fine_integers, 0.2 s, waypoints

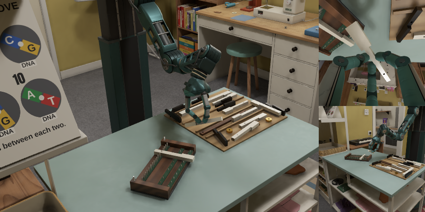R 619 -146 132, 46 -20 -87, 62 77 15, 13, tips 0 -14 151, 14 8 152, -11 7 152. Base. Camera 1479 -984 836, -71 53 -47, 62 78 -6
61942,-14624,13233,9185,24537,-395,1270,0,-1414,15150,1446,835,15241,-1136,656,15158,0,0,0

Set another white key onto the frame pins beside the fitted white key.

66584,-16979,12710,15576,19338,3274,0,0,-1242,15061,819,477,14960,-787,443,14981,21,0,7
